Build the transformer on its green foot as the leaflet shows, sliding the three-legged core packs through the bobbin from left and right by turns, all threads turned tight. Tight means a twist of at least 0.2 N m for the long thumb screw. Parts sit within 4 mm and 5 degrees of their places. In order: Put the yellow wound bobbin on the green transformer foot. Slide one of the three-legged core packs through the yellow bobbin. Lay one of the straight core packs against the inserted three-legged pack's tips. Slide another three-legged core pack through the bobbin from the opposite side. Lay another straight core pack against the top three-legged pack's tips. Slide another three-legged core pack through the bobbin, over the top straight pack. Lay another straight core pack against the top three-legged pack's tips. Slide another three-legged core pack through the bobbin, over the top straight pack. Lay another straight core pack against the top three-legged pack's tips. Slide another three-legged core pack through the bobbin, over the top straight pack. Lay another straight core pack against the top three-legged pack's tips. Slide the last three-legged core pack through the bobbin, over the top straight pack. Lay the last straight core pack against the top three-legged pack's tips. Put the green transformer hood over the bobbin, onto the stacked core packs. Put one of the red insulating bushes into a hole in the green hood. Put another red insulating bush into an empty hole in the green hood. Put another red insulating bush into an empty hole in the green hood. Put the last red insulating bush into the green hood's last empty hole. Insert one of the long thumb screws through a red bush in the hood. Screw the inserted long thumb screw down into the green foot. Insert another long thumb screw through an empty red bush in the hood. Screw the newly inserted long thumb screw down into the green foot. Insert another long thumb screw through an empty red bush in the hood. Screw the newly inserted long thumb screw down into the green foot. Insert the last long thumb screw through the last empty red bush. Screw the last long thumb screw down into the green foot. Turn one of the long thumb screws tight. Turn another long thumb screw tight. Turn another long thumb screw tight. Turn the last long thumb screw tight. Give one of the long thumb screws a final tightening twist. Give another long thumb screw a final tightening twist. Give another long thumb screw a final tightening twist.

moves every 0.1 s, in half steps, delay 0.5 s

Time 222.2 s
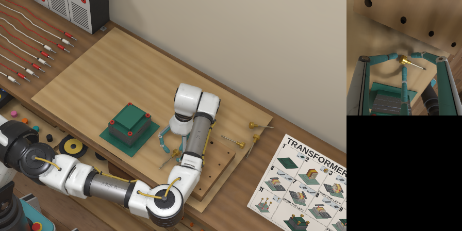C554 R524880488494600493431491428041t500473699i524514700m477514699e510818405

Rt500502499i497498499m503498499
Rt500506498i492495497m508495497
Rt500512495i485490493m515491493
Rt500516494i482489492m517489493
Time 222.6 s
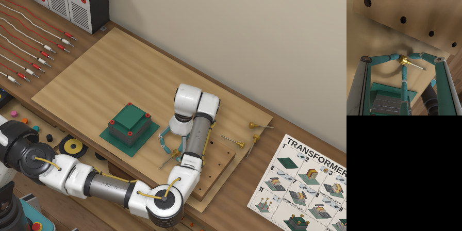C554 R524880488494600493431491428025t500481699i516510700m483510699e510818405

Rm516490493
Rt500515495i483489492m517489493
Ri483488493
hold
